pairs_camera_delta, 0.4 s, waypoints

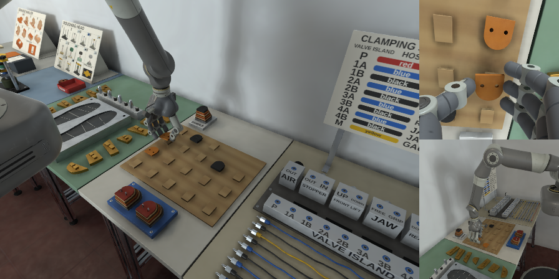R -170 -24 1009, -2 79 62, -83 -35 43, 40, tips 0 -32 175, 30 29 178, 0 31 178, -30 29 178. Base. Camera 1451, 1 -80 -60

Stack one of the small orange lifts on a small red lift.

position x=+5 y=+36 z=-85 rotation rx=+0.0 ry=+0.0 rz=+0.1 grip=-15 thumb thumb_x=+0 thumb_y=+2 thumb_z=+0 index index_x=+0 index_y=-1 index_z=+0 middle middle_x=+0 middle_y=-3 middle_z=+0 ring ring_x=+0 ring_y=-1 ring_z=+0 | base forward=+0 left=+0 turn_left=-0.1
